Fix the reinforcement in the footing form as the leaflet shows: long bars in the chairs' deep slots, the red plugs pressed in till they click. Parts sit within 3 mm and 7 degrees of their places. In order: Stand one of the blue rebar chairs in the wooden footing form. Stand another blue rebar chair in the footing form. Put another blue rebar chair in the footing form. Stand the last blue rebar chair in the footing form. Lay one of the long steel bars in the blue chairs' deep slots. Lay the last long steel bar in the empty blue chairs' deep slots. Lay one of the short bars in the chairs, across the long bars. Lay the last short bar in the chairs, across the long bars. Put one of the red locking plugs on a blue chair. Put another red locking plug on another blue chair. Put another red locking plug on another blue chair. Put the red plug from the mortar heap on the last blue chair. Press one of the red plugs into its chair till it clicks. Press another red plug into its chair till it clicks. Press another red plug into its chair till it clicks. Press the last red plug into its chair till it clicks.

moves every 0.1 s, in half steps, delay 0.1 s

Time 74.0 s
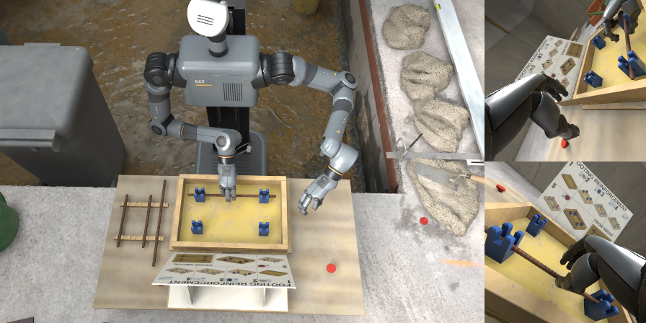C563 R479838388501597474497474403026t517526624i525568625m506568624r487541564e405830465 L555817367495592461578528556066t517495624i527412625m506412625r487460566e592792483

R465422488500480500500r500499502
R448452483500470500500i500499500
R440482481500464500500
R437498481498464501500
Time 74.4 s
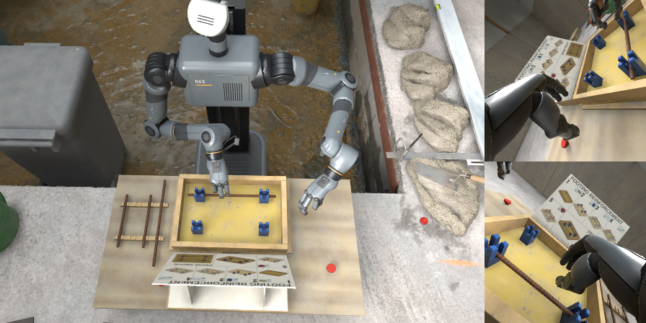C563 R471825385506597475513474404023t517527623i525567625m506567624r487540566e400828462 L555817367495592461578528556066t517495624i527412625m506412625r487460566e592792483

R436500479498464501500
R436500479500462500500
R436502479500462500500
R436502479500462500500
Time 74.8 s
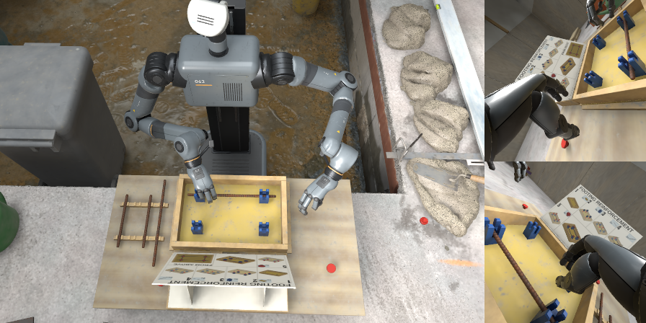C563 R458824381512596477540474412023t517527623i525566625m506567624r487540567e381822466 L555817367495592461578528556066t517495624i527412625m506412625r487460566e592792483

R437500481500462500500
R437500481502462499500
R437502481502464499500
R436500479500464500500
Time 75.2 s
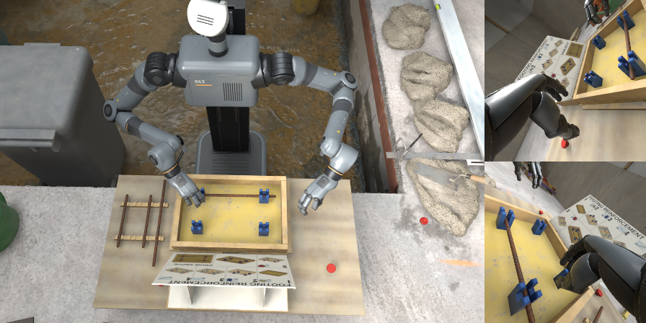C563 R445825377518597481564474427023t517527623i525566625m506567624r487540567e364809467 L555817367495592461578528556066t517495624i527412625m506412625r487460566e592792483

R436500479500462500500
R437500481502462499500
R436500479502462499500
R439500479500464500500
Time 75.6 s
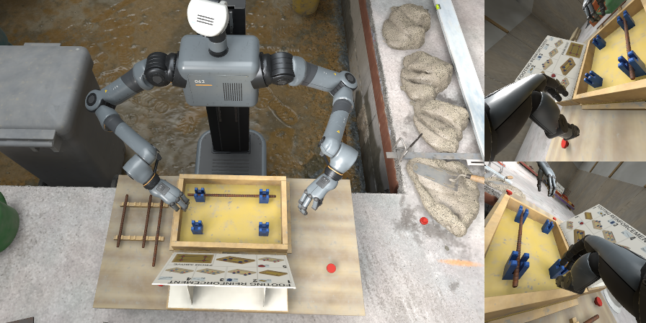C563 R431825372522597486581474448023t517527623i525566625m506567624r487540567e352793465 L555817367495592461578528556066t517495624i527412625m506412625r487460566e592792483

R439500479500462500500
R440500481502460499500
R442500480502460499500
R442510480500462500500
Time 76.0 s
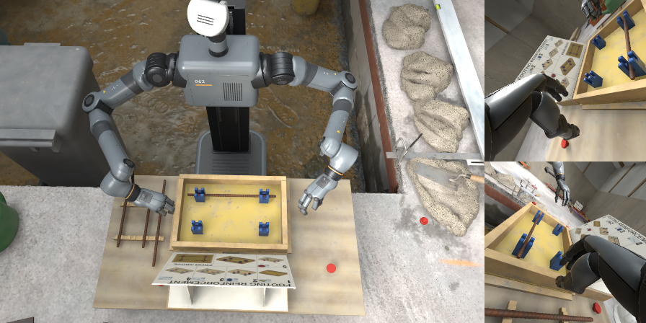C563 R418825368526596493593473473023t517527623i525566625m506567624r487540567e352789459 L555817367495592461578528556066t517495624i527412625m506412625r487460566e592792483

R443524482498464501500
R456546487501472502500
R474564491501484502500
R490558497
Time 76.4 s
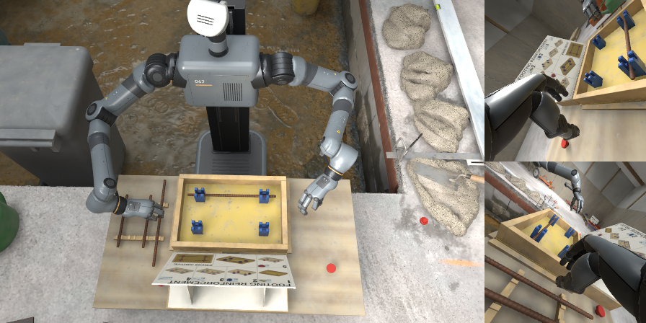C563 R407832365527596499596473495023t517527623i525566625m506567624r487540567e356791450 L555817367495592461578528556066t517495624i527412625m506412625r487460566e592792483

R497538500498498501500
R500520500
R500508500
hold
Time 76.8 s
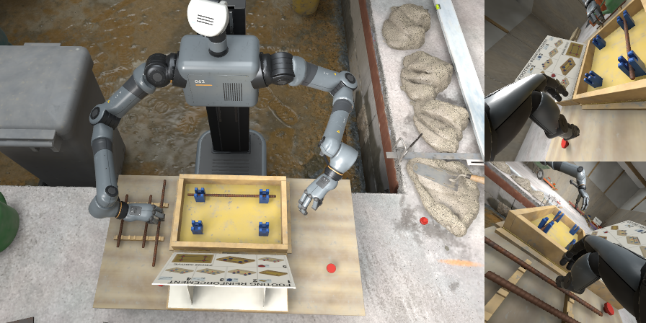C563 R406839364526596499596474497023t517527623i525566625m506567624r487540567e359794449 L555817367495592461578528556066t517495624i527412625m506412625r487460566e592792483

hold
hold
R502512503
R503526505501500502500
R503542505
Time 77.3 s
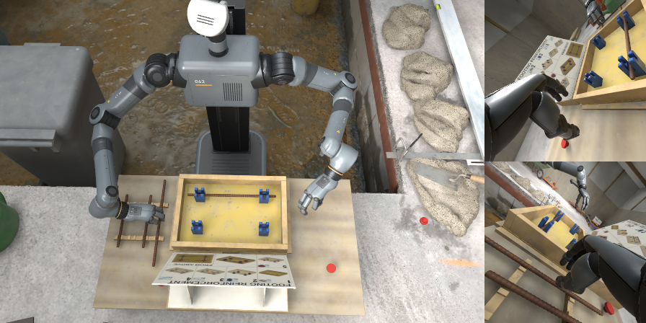C563 R406840364526596499596474497023t517527623i525566625m506567624r487540567e359795449 L555817367495592461578528556066t517495624i527412625m506412625r487460566e592792483

R502550503t500502500i500497500m500498500
R501546502t500504500i500495500m500496500
R500534500t500504500i500495500
R500518500t500504500i499495500m500496500
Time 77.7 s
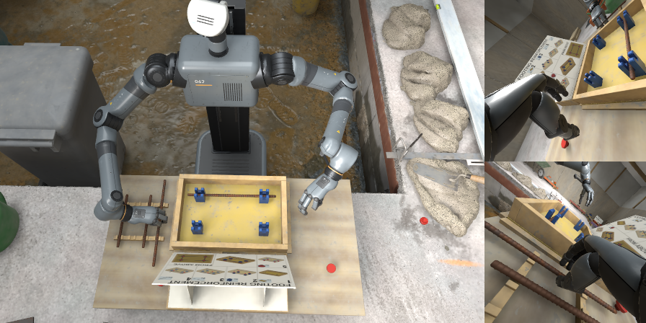C563 R407850365526597499597474497020t517529623i525564625m506565624r487540567e361798449 L555817367495592461578528556066t517495624i527412625m506412625r487460566e592792483

Rt500504500i499495500m500496500
Rt500504500i499495500m500496500
Rt500504500i499494500m500496500
Rt500499500i500499499m500496500
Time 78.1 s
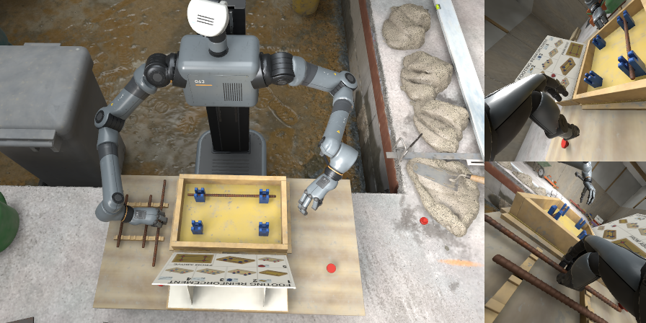C563 R407852365526597499597474497010t517533624i525559625m506560624r487540567e362799449 L555817367495592461578528556066t517495624i527412625m506412625r487460566e592792483

Rt500501500i500498499m500501500
Rt500507498i500495498m500498499r500500499
Rt501514496i499492498m500496498r500500497
Rt502517494i499491497m500493497
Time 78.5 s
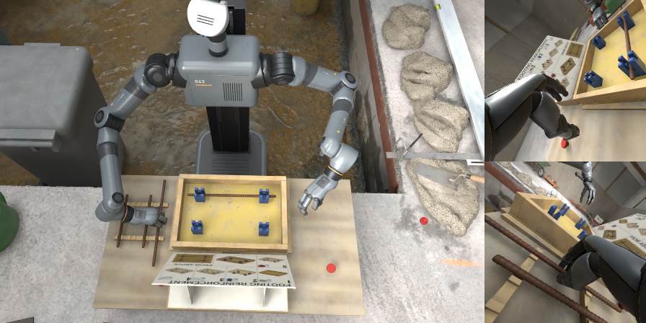C563 R407852365526597499597474497009t517533624i524558625m506559624r487540566e362799449 L555817367495592461578528556066t517495624i527412625m506412625r487460566e592792483

R500496500i499491497r500500497
R500486500i499490497r500500497
R500470500t502515495r500500497
R500446500r500500497
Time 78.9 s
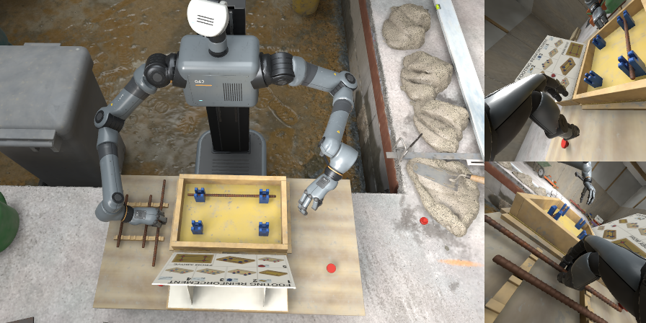C563 R407851365526597499597474497006t517535623i524557625m506558624r487540563e362799449 L555817366495592461578528556066t517495624i527412625m506412625r487460566e592792483

R500424500e480472502
R504406499500504500500r500501497e475464506
R514402500500510500500
R534424496499522498500
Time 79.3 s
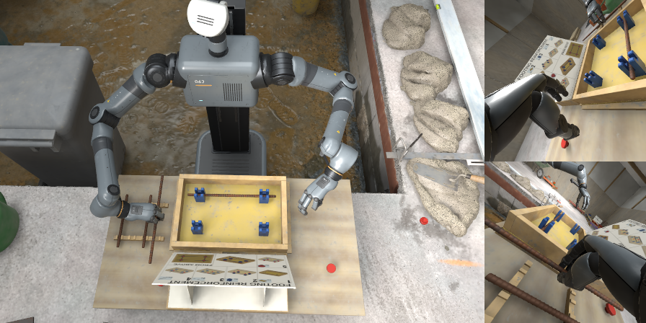C563 R407837365525597499597475496006t517535623i524557625m506558624r487540559e358793450 L555817366495592461578528556066t517495624i527412625m506412625r487460566e592792483

R551458496499532498500r500501498
R557484494500536500500
R559494493500538500500
R561498493500538500500
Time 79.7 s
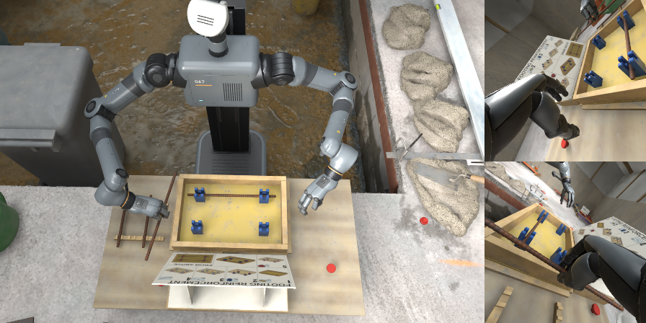C563 R417826364524597493594475476006t517535623i524557625m506558624r487542557e355791454 L555817367495592461578528556066t517495624i527412625m506412625r487460566e592792483

R561498493500536500500
R561498493499536498500
R561500493499538498500
R561500493497538500500
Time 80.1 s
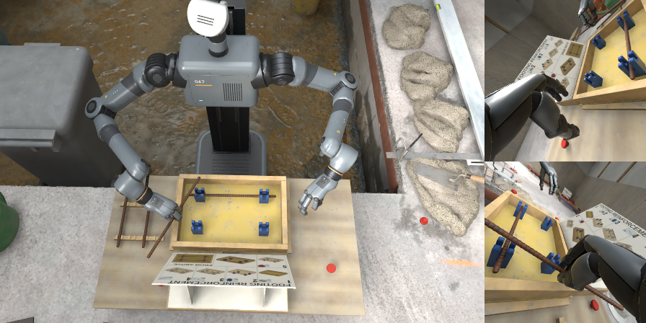C563 R430826362522597488583475451006t517535623i524557625m506558624r487542556e355792455 L555817367495592461578528556066t517495624i527412625m506412625r487460566e592792483

R563498492497538500500
R564498494500538500500
R564498494500538500500
R563498492498538501500
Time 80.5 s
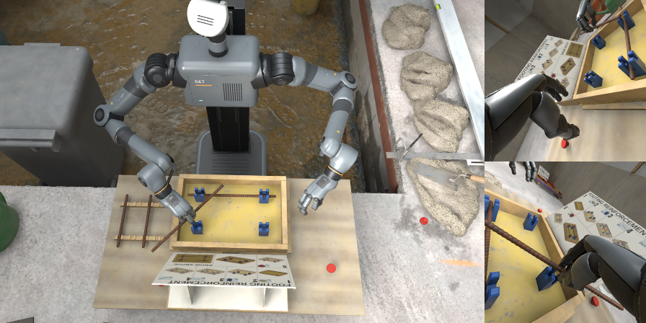C563 R443826360518597482566475429006t517535623i524557625m506558624r487542556e362801453 L555817367495592461578528556066t517495624i527412625m506412625r487460566e592792483

R561498493498538501500
R561498493498538501500
R563496492498538501500
R563496492500538500500
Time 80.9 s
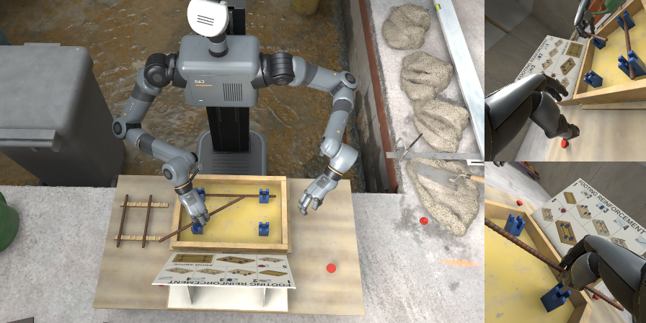C563 R456826358512597477543474414006t517535623i524557625m506558624r487542556e377814449 L555817367495592461578528556066t517495624i527412625m506412625r487460566e592792483

R561498493500536500500
R561498493498536501500
R561498493498536501500
R554502494498534501500
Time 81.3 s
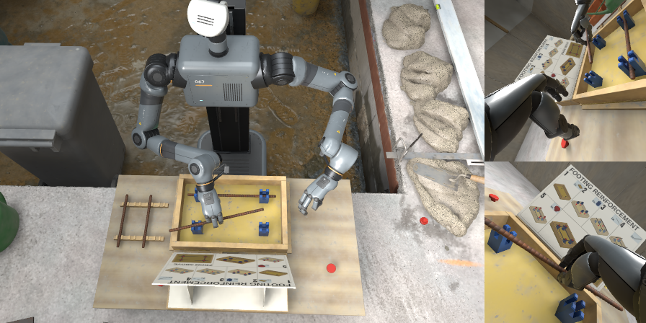C563 R469826356505597475517474405006t517535623i524557625m506558624r487542556e395820442 L555817366495592461578528556066t517495624i527412625m506412625r487460566e592792483

R545510495500528500500
R530516498500518500500
R514520500
R504514499497502500500
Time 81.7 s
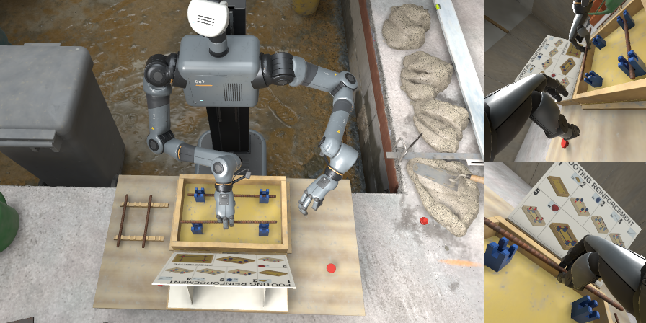C563 R479828355500597474497474403006t517535623i524557625m506558624r487542556e409821438 L555817366495592461578528556066t517495624i527412625m506412625r487460566e592792483

R500506500
R498500501500500500500
hold
hold
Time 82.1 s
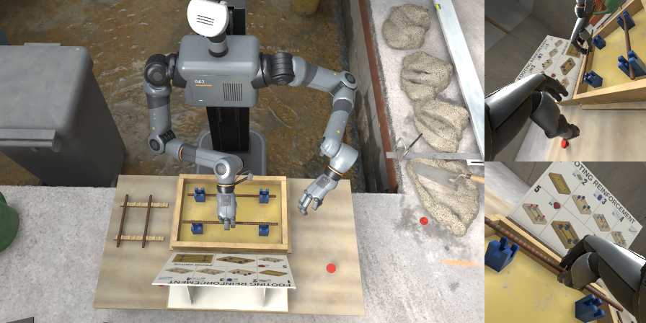C563 R479831355500596474496474404006t517535623i524557625m506558624r487542556e410821439 L555817367495592461578528556066t517495624i527412625m506412625r487460566e592792483

hold
hold
R498508501500502497500
R497518500500504497500t504515495i499490496r500501500
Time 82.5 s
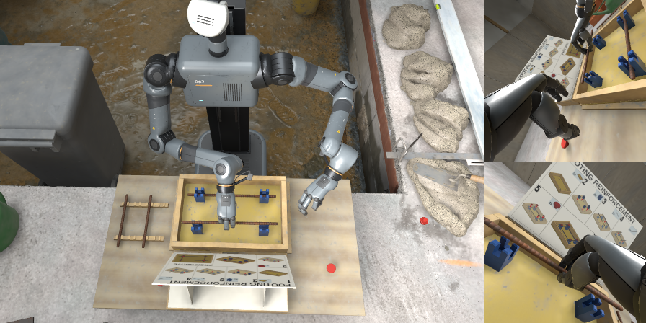C563 R479831355500596474496474404006t517535623i524557625m506558624r487542556e409821439 L555817366495592461578528556066t517495624i527412625m506412625r487460566e592792483

R497524500
R498524501499502498500
R498526501
R500524500
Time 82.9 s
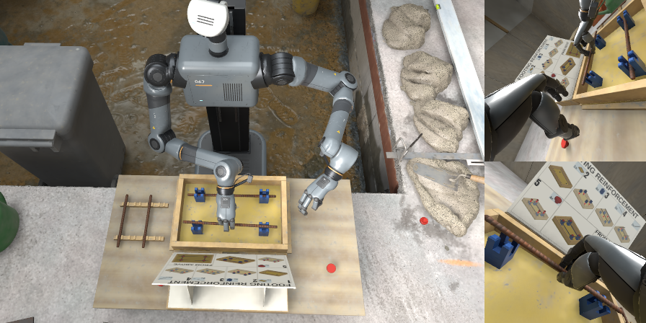C563 R479836355501596474494474404006t518534623i524557625m506557624r486543556e409822441 L555817366495592461578528556066t517495624i527412625m506412625r487460566e592792483

R500524500
R498524501
R500522503
R501518502e494498502
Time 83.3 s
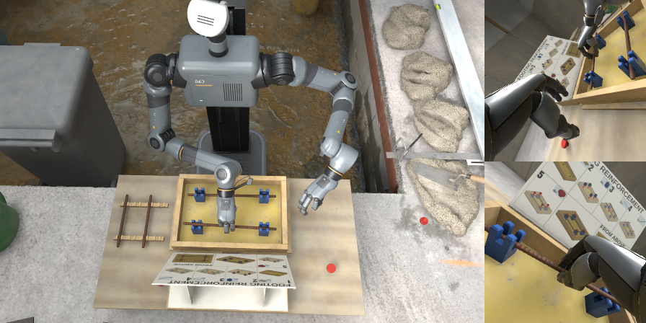C563 R479841355501596474494474404006t517534623i524556625m506557624r486543556e409823443 L555817366495592461578528556066t517495624i527412625m506412625r487460566e592792483

R501512502
R500504500
hold
hold
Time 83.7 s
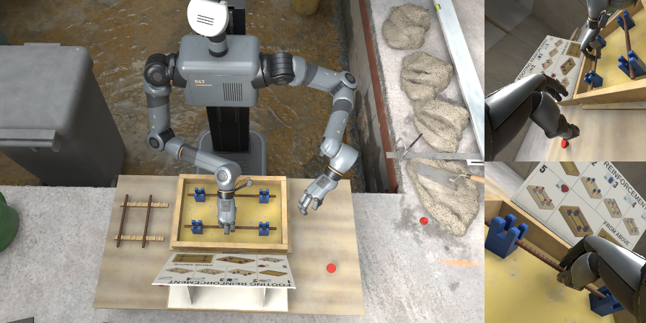C563 R479845355501596474494474404006t517534623i524556625m506557624r486543556e408823443 L555817366495592461578528556066t517495624i527412625m506412625r487460566e592792483

hold
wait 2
R500496503
hold
Rt502515495
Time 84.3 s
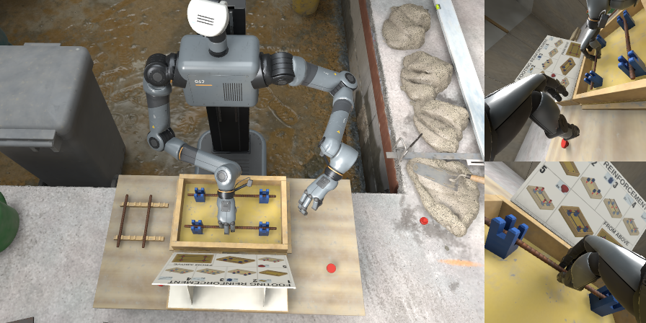C563 R479844355501596474494474404006t517534623i524556625m506557624r486543556e408823443 L555817366495592461578528556066t517495624i527412625m506412625r487460566e592792483

hold
hold
R498498501
hold
hold
R498496501
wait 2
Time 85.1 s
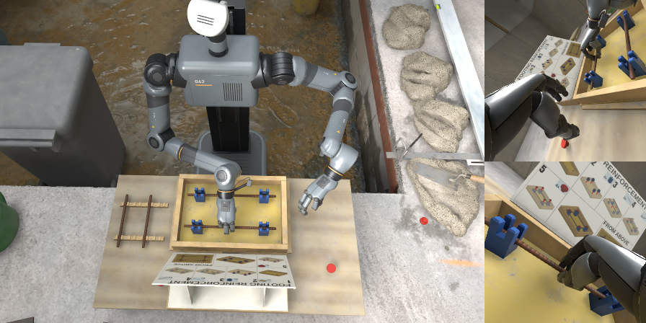C563 R478844355501596474494474404006t517534623i524556625m506557624r486543556e408823443 L555817366495592461578528556066t517495624i527412625m506412625r487460566e592792483

Rt502512497i499493497m500496498
Rt501504499i500498499m500498499
Rt500499500i500501500m500501500
Rt500499500i500501500m500501500
Rt500498500i500502500m500502500
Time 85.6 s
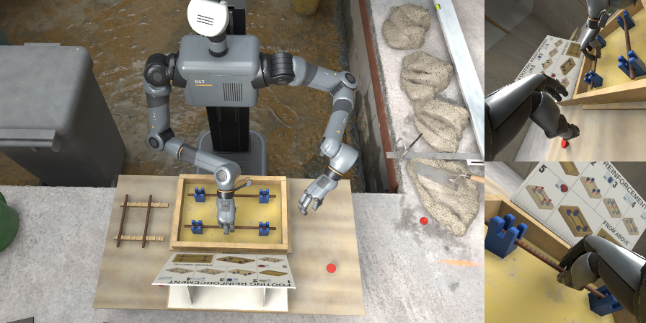C563 R478844355501596474494474404008t517533624i524558625m506558624r486543556e408823443 L555817366495592461578528556066t517495624i527412625m506412625r487460566e592792483

R500494500t500499500i500502500m500502500
R500486500t500495500i501507500m500506500r500499502
R498472501t500493500i501509500m500507500r500499505
R498450501t500495500m500506500r500497506
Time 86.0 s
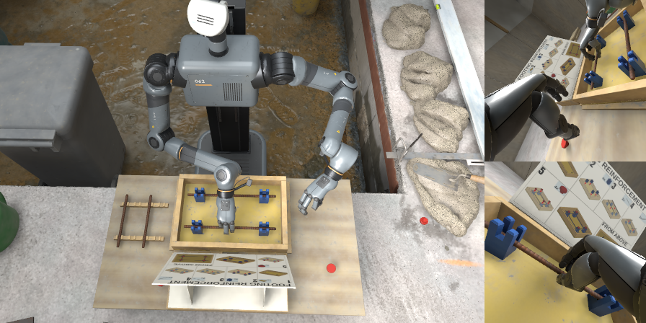C563 R479843355501596473494473404014t517531624i525561625m506561624r486543557e408823443 L555817367495592461578528556066t517495624i527412625m506412625r487460566e592792483

R496430501502498499500t500500499i500501499m500501500r500498506
R477424502500488500500t500501499i500500499m500501500r500499505
R455432505500476500500t500501500r500500504e447488494
R437460508501468502500
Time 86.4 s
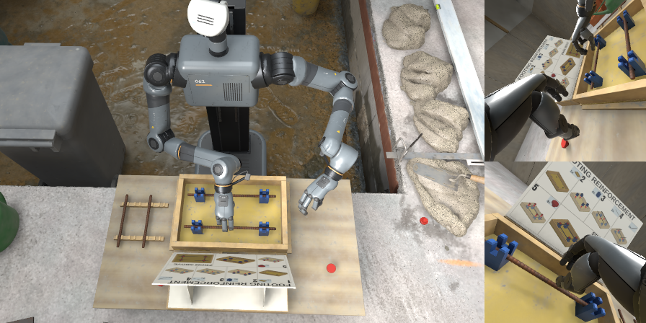C563 R477829355502596474497474404022t517527623i525566624m506566624r487540564e407821441 L555817367495592461578528556066t517495624i527412625m506412625r487460566e592792483

R429484506501464502500
R429498506500462500500
R429500506500462500500
R427502507500462500500
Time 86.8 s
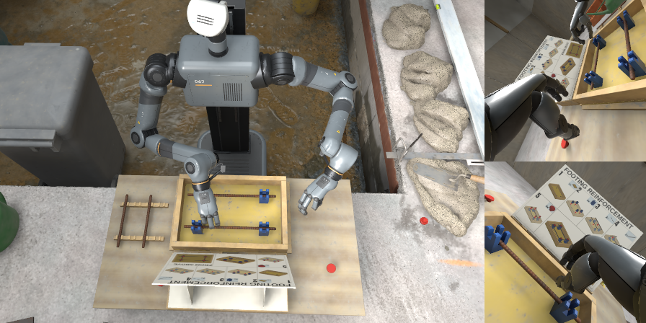C563 R462824357508596475523474406023t517527624i525567624m506567624r487540566e389819445 L555817367495592461578528556066t517495624i527412625m506412625r487460566e592792483

R427500507500462500500
R427500507502462499500
R427500507502462499500
R427500507500462500500
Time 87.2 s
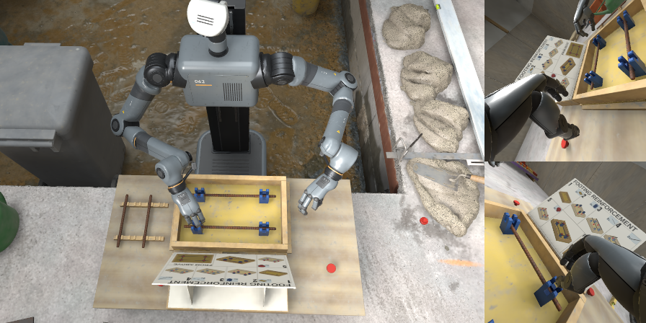C563 R447824358514596478549474417023t517527624i525567624m506567624r487540566e370810453 L555817367495592461578528556066t517495624i527412625m506412625r487460566e592792483

R427502507500462500500
R427502507500464500500
R429500506502464499500
R430500508503462500500
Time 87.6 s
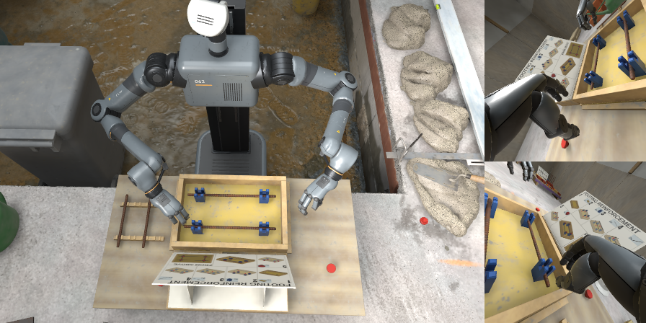C563 R431824360520596482570473434023t517527624i525567624m506567624r487540566e356796458 L555817367495592461578528556066t517495624i527412625m506412625r487460566e592792483

R429498506500460500500
R430500508500460500500
R430500508503462500500
R431500507503462500500
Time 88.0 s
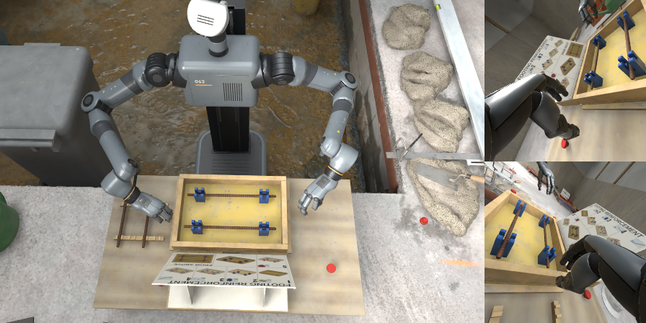C563 R416824362523596488586474457023t517527624i525567624m506567624r487540566e352788459 L555817367495592461578528556066t517495624i527412625m506412625r487460566e592792483

R431502507502460499500
R430512508501460502500
R435526509501462502500
R454550508501472502500
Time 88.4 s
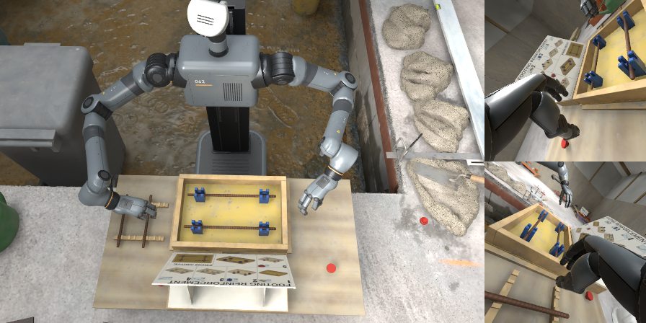C563 R401824363526596495595474483023t517527624i525567624m506567624r487540566e353787454 L555817367495592461578528556066t517495624i527412625m506412625r487460566e592792483

R473566504503484500500
R487558502501492502500
R497540502
R501522502
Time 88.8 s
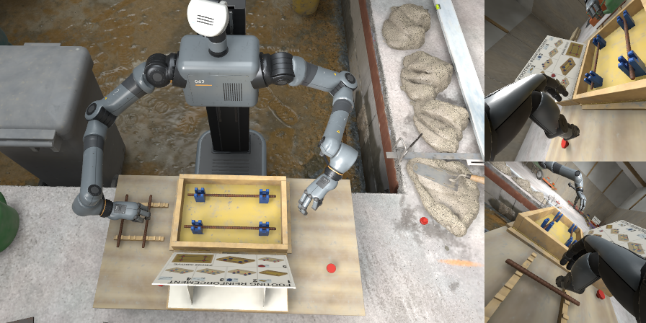C563 R393836364526596499596474497023t517527624i525567624m506567624r487540566e356791450 L555817367495592461578528556066t517495624i527412625m506412625r487460566e592792483

R500508500
R500502500
hold
hold
hold
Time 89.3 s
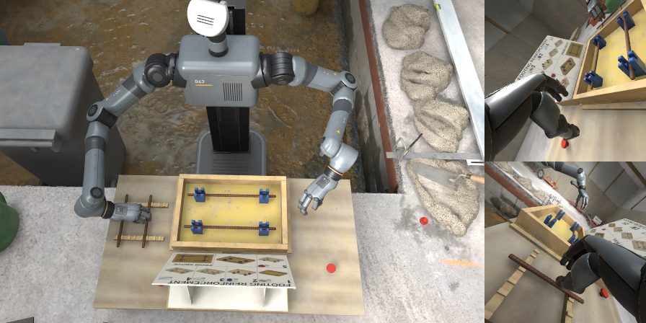C563 R394839365526597499597474497023t517527624i525567624m506567624r487540566e357792450 L555817367495592461578528556066t517495624i527412625m506412625r487460566e592792483

Lm500500499
Lt500504501i500495501m500512496
Lt500511500i501489500m500531482
Lt500515499i501485499m500538465
Lt500514497i501488498m500531460
Lt501509498m500515471
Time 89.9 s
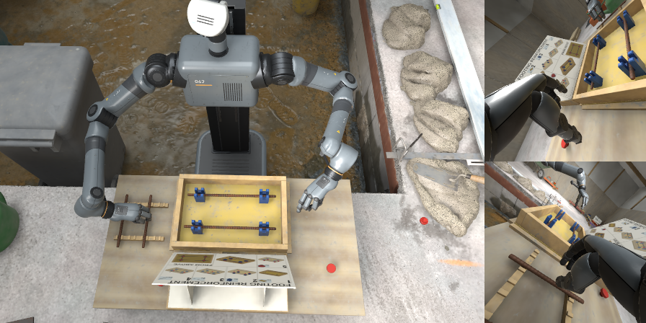C563 R394839365526597499597474497023t517527624i525567624m506567624r487540566e357792450 L555817367495592461578528556067t516507623i529398625m506447600r487460566e592792483

hold
Lm500502493
Lm500500495
R501506502 L503500505499498498500t500495502i499510502
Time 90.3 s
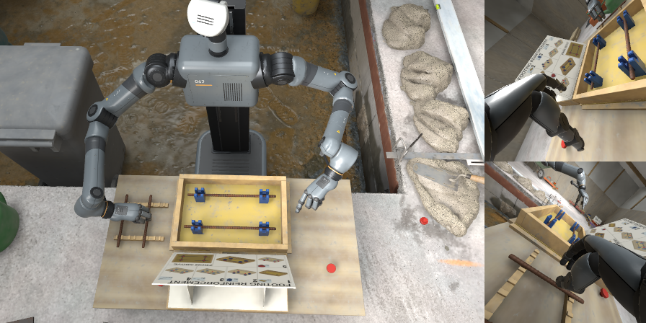C563 R394839365526597499597474497023t517527624i525567624m506567624r487540566e357792450 L555817367495592461578528556071t517513622i529395624m506457577r487460566e592792483

R502520503502500499500 L510502515500498497500t500489502i499516502
R502536503 L524506530501498494500t500489502i499515501
R504550502 L535508546501498492500t499490501i499511500
R501550502t500505500i500497500m500495500 L548512561500496490500t499489500i499510500
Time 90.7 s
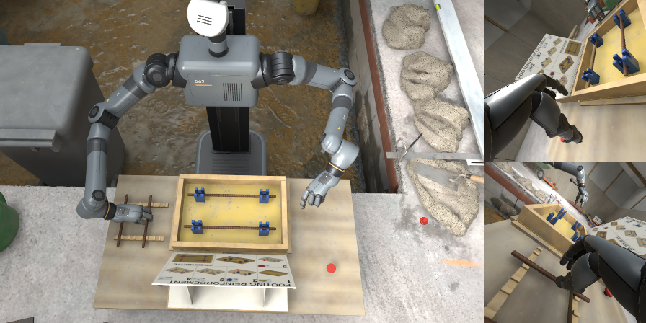C563 R394844365526596500596474497023t517527624i525567624m506567624r487540566e358794449 L558818371498592461578525557053t517503624i527410625m506456575r487460566e591792487

R501542502 L557516574501494487500t500490500i499511500
R501526502t500505500i500497500 L562516581502494486500t500491500i500504500
Rt500505500i500497500m500495500 L565516582503496483500t500490500i500504500
Rt500504500i500497500m500495500 L563524578503496483500t500499500i500503500
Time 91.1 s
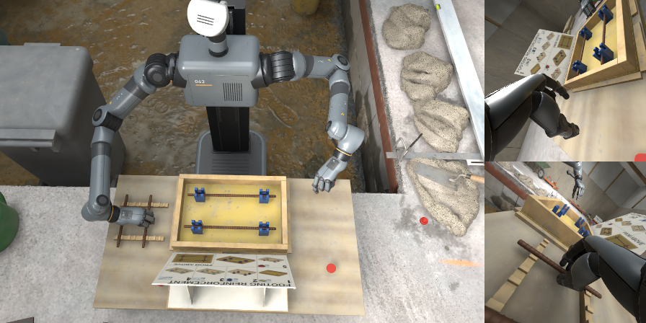C563 R394852365526596500596474497015t517532624i525564624m506562624r487540566e361797449 L571821387509592462578518560037t517492624i527420625m506456575r487460566e587791504

Rt500504500i500497500m500495500 L560538575502496486500t500496500i499509499m500500498r500500498
Rt500499500i500496501m500499500 L548550561502496489500t500501500i500501500m500500501r500500501
Rt500499500 L530562540t500498500m500500501r500500501
Ri500495500m500500499 L514560517502498496500t500497499m500500501
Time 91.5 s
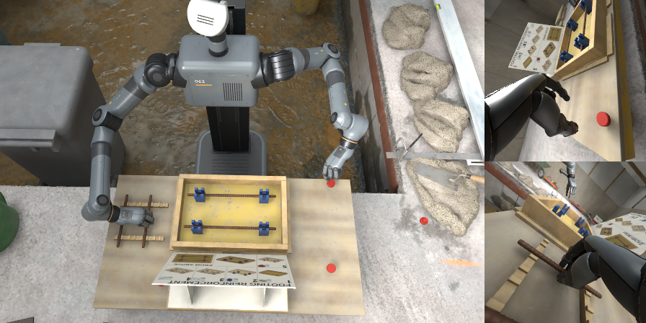C563 R394852365526596499596474497010t517533624i525560625m506559625r487540566e361797449 L583830402518591463577510563031t517488624i526425625m506456575r487460566e579790519

Ri499493499 L506548505
Rt500504499i500497499m500498499 L501528502
Rt501511497i500496498m500496499r500500499 L498512501
R500494500t502517495i500494498m500493498r500500497
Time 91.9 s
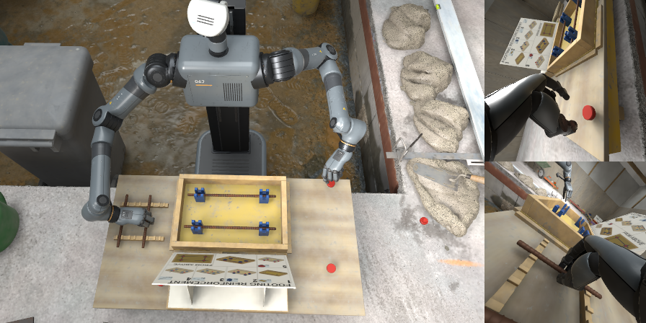C563 R394852365526597499596474496009t516532624i524557625m506559624r487540566e360797449 L584839404520591464577508563030t517485623i526422625m506456575r487460567e576792520

R500480500t502518494i499492497m500493497
R499458498m500493497r500500497 L500500500
R500438500i499490497r500500497e482474503
R506418501m500493497e478466503
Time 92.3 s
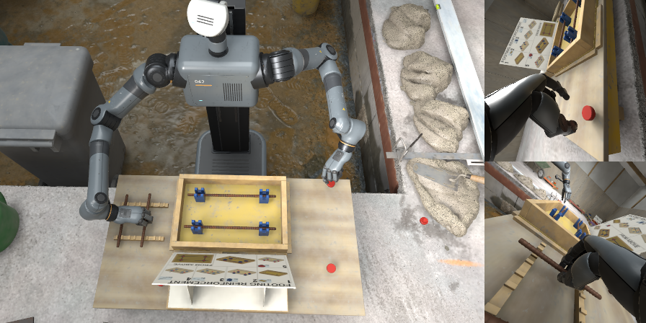C563 R394846365526597500596474496006t517535623i524557625m506558624r487540563e359796449 L584839404520591464577508563030t517485623i526422625m506456575r487460567e576792520

R514402500r500500497
R538412502
R571442504i499491496r500500497
R597470505
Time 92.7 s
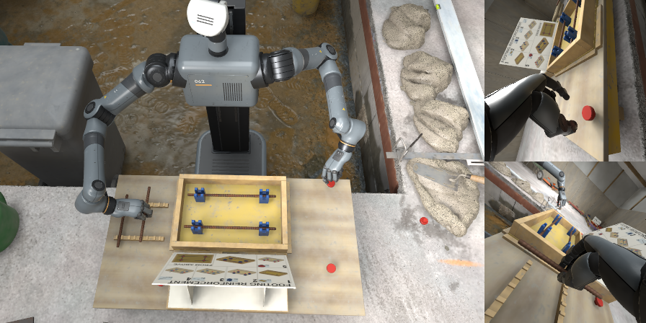C563 R400828366526597499597474497006t517535623i524557625m506558624r487540560e355789450 L584839404520591464577508563030t517485623i526422625m506456575r487460567e576792520

R608488504
R608496504r500501499e515514482
R609498506e518514477
R609498506e523516474
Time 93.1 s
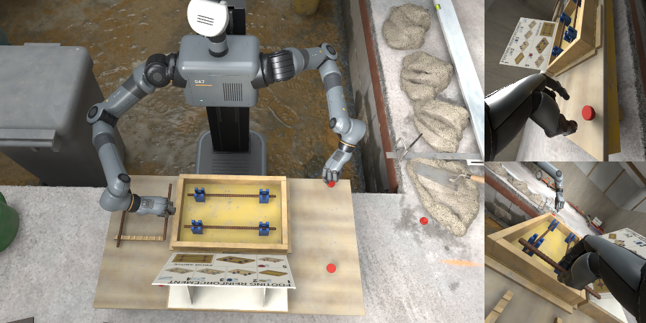C563 R423826366526597500597474497006t516535623i524557625m506558624r487541558e358792448 L584839404520591464577508563030t517485623i526422625m506456575r487460567e576792520

R609498506r500501499e528518470
R607498505e531518468
R609498506e536518465
R607498505e540516462
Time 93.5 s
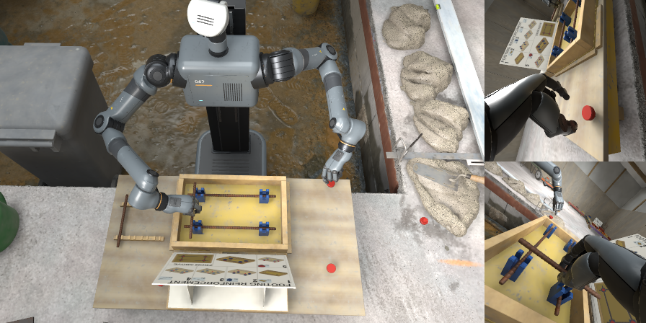C563 R447826368526597500597474496006t516535623i524557625m506558624r487542557e364795441 L584839404520591464577508563030t517485623i526422625m506456575r487460567e576792520

R607498505
R609498506
R609498506
R607498505
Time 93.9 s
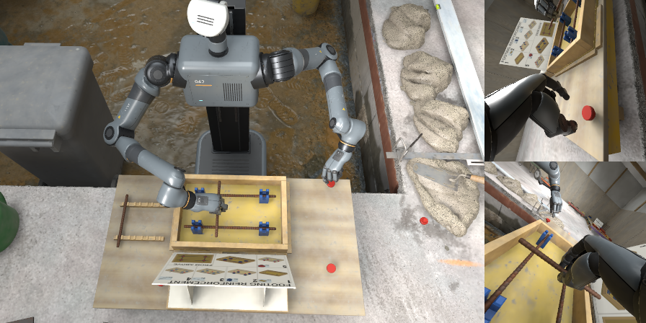C563 R471826369526597500597474496006t516535623i524557625m506558624r487542557e374799432 L584839404520591464577508563030t517485623i526422625m506456575r487460567e576792520

R607498505
R607500505497500500500t502515495m500492496r500501500
R607500505
R599502506
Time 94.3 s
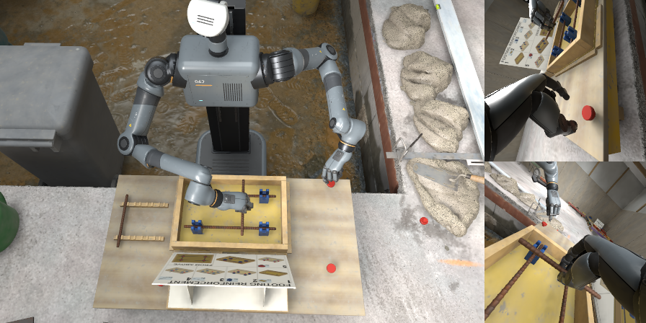C563 R494826370526597500597474497006t517535623i524557625m506558624r487542557e388801424 L584839404520591464577508563030t517485623i526422625m506456575r487460567e576792520

R587508505
R563516502
R534520500
R512518499
